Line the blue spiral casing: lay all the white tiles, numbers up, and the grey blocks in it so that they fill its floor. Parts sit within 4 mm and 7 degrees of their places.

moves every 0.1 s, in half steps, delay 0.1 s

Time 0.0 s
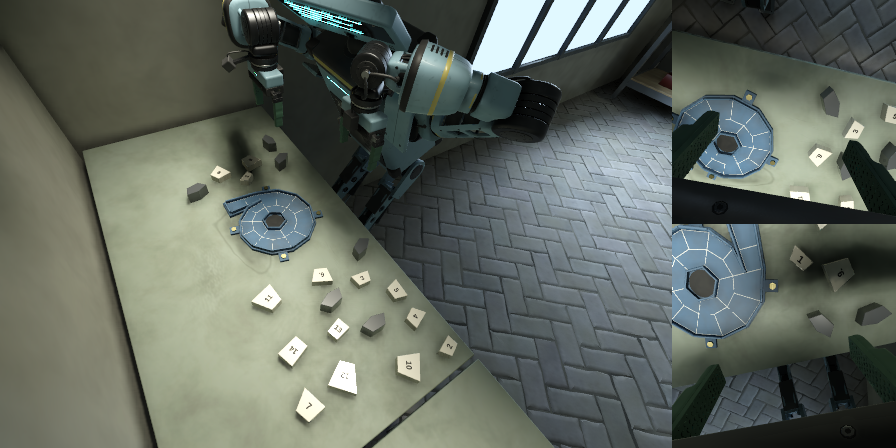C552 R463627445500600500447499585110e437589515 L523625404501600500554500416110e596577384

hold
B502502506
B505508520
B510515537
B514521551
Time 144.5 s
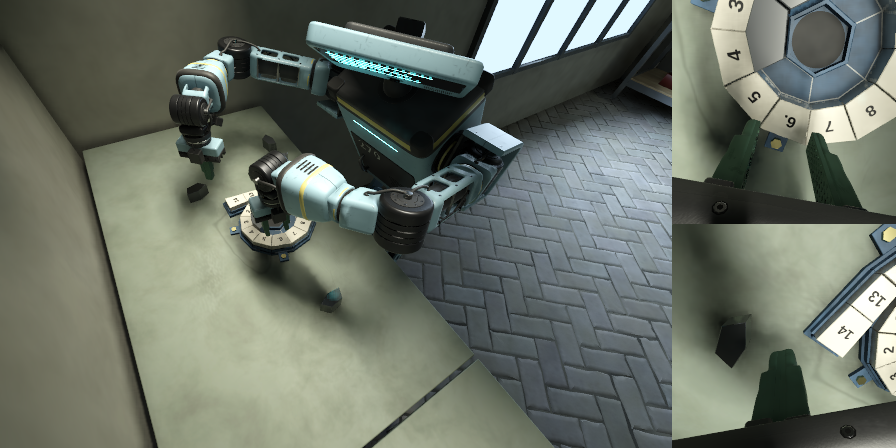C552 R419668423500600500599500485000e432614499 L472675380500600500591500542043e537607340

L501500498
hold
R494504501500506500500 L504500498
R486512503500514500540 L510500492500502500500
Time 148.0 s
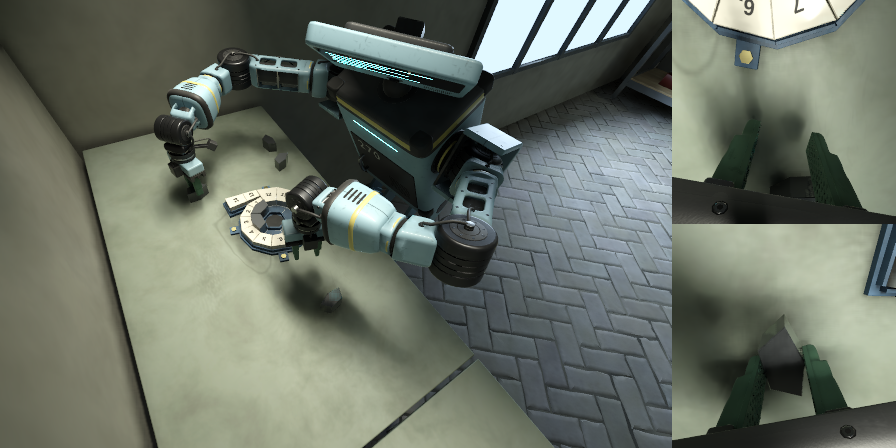C552 R404685426500600500573500432034e431621498 L494675361500600500596500526043e561606323

R519438496502478501500
R542430492502456501500e502468504
R561438488500436500500e503470507
R574460487500422500500e502482504
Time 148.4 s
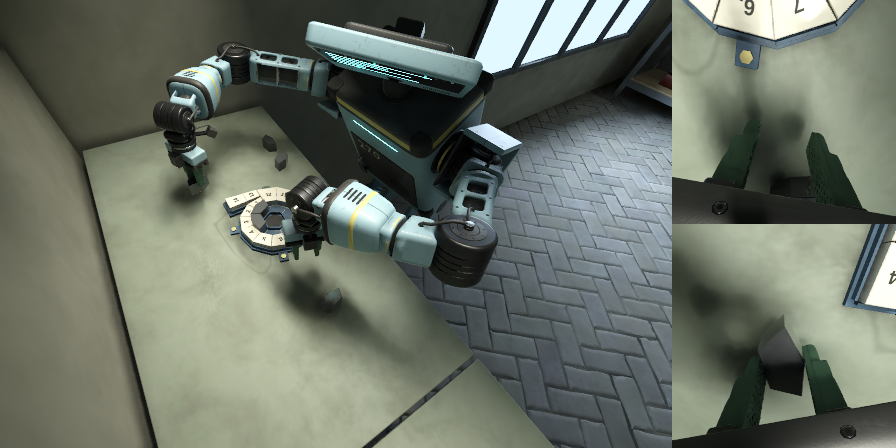C552 R409673425500600500585500447034e431616498 L494675361500600500596500526043e560606323

R579480486500414500500e501490498
R582492483500412500500e501494496
R583500484501412498500e500496490
R583500484501410498500
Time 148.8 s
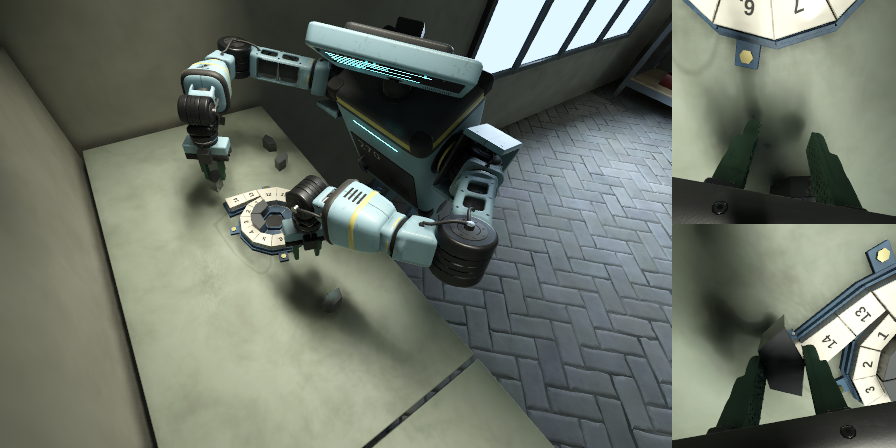C552 R429667421499600500599501517034e432613498 L494675361500600500596500526043e560606323

R583498484500410500500
R583498484500412500500
R582500483500412500500
R582504483500410500500e501494462
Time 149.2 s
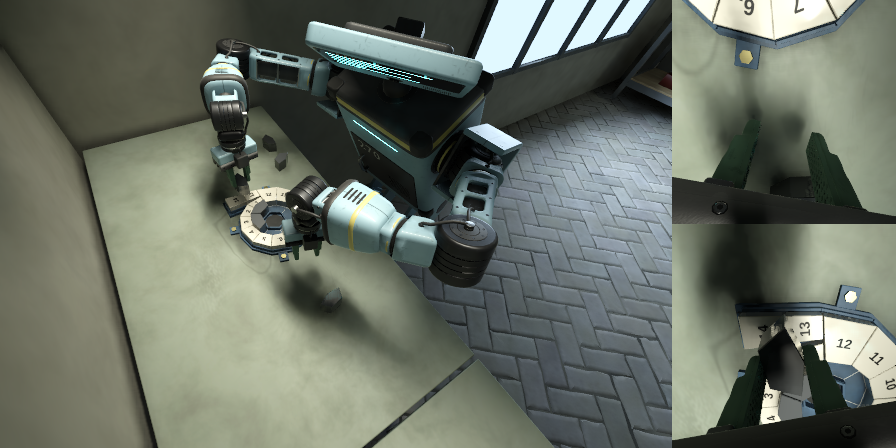C552 R445667418500600500571500570034e432613494 L494675361500600500596500526043e560606323

R581506485500414500500
R571510488500424500500
R556516489501440498500
R534514492501462498500
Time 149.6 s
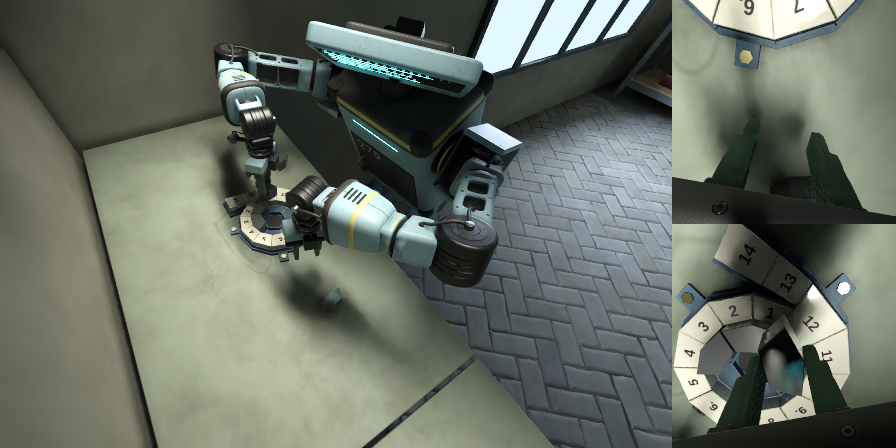C552 R462669415499600500515500599034e432614486 L494675361500600500596500526043e560606323

R517508497500482500500
R506502499
R501500498500498500500
R500500500
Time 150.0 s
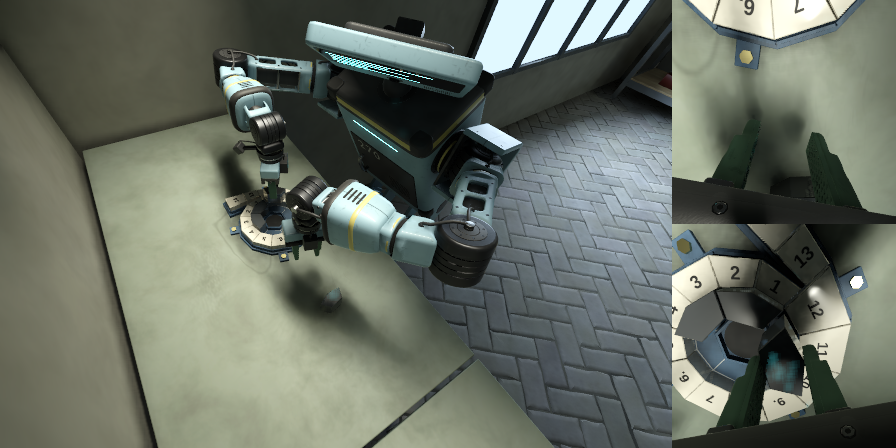C552 R467671414500600500496500600034e432615483 L494675361500600500596500526043e560606323

hold
hold
hold
R501498498500502500500
R502500497500504500500
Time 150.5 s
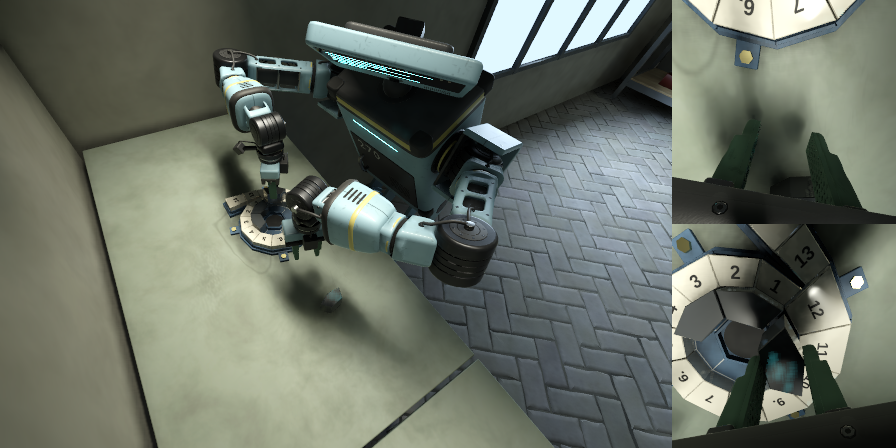C552 R467671414500600500496500600034e432615482 L494675361500600500596500526043e560606323

hold
R503504499
R503508499
R500514500
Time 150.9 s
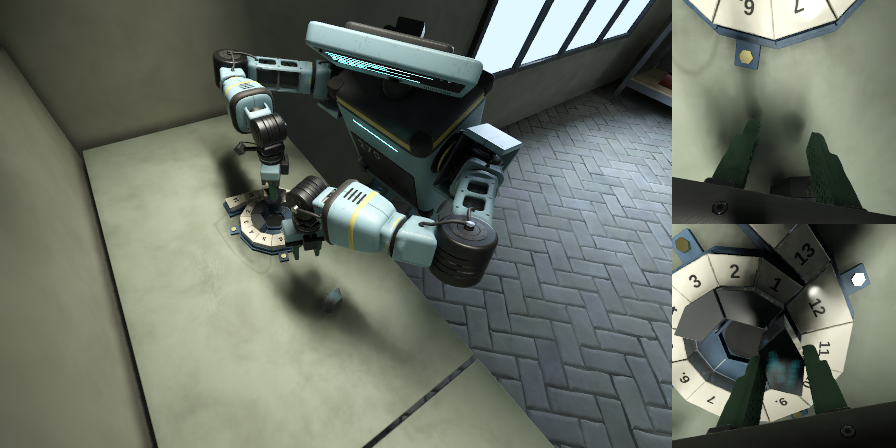C552 R468672414500600500497500600034e432615482 L494675361500600500596500526043e561606323

R500518500
R498520499
R497522501
R499522502
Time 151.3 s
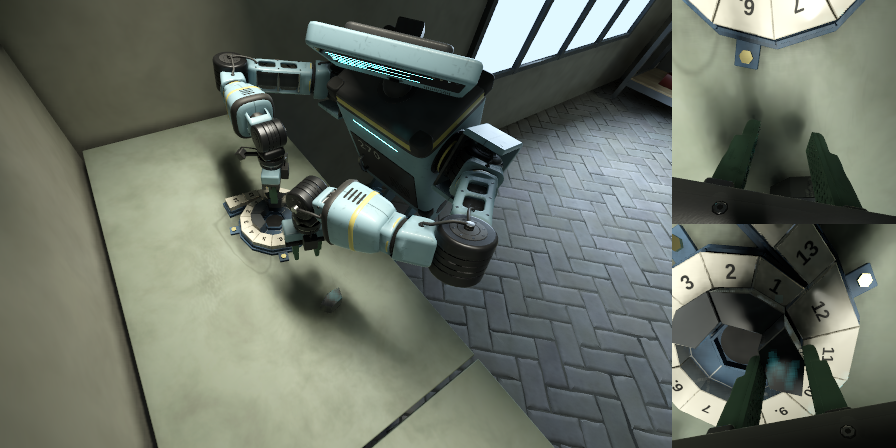C552 R467676414500600500497500600034e432617482 L494675361500600500596500526043e561606323

R499522502500498500500
R499522502500496500500
R497516501e500502500
R498512499
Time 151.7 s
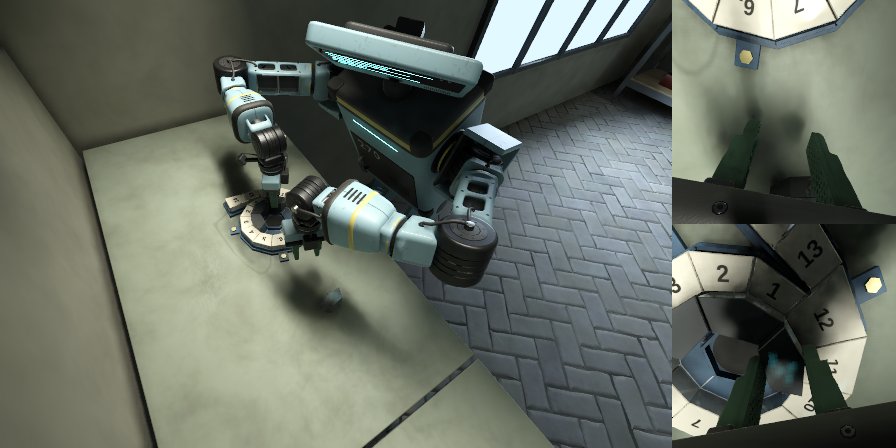C552 R467681414500600500495500600034e432620482 L494675361500600500596500526043e561606323

hold
R500502500500500500510
R500500500500500500509
hold
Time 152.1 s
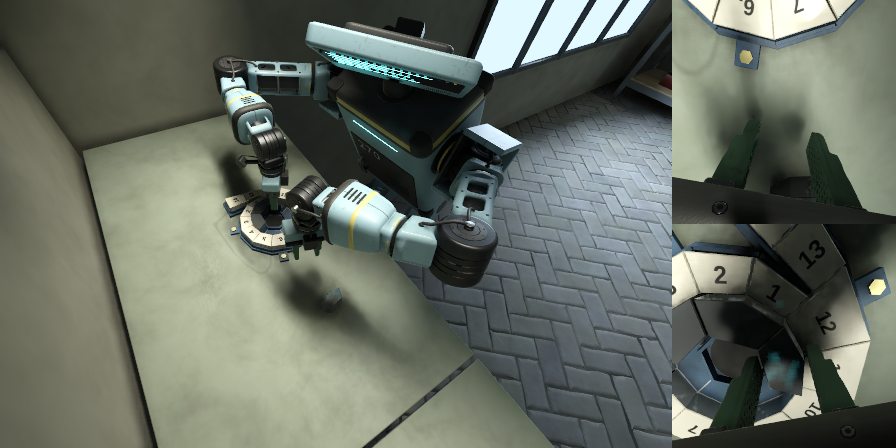C552 R467683414500600501495499600044e432620482 L494675361500600500596500526043e561606323

hold
R500498500
R500490500
R500478500
R500466500
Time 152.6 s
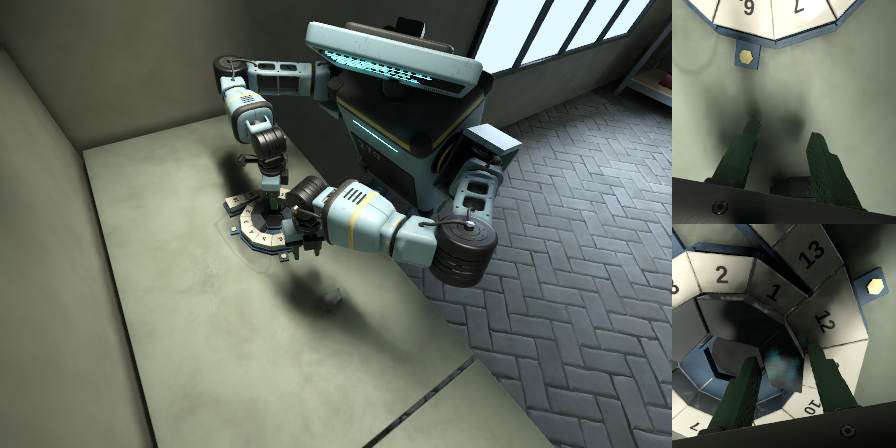C552 R467680414500600500495500600043e432619482 L494675361500600500596500526043e561606323

R500462500
R500474500
hold
hold
